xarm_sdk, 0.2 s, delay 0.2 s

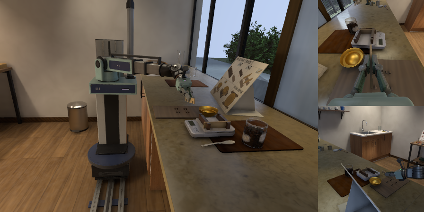R 702 463 87, 91 10 -40, 9 -99 -5, 5. Base. Camera 1541 178 352, -93 15 -34, 14 99 5
arm.set_servo_cartesian([702.0, 463.4, 86.9, -173.2, -66.4, -1.0])
arm.set_gripper_position(45)
base.move(0.0, 0.0, 0.0)

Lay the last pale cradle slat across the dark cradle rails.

arm.set_servo_cartesian([734.5, 474.3, 102.1, -165.7, -81.2, 6.5])
arm.set_gripper_position(0)
base.move(0.2, 0.0, 0.0)
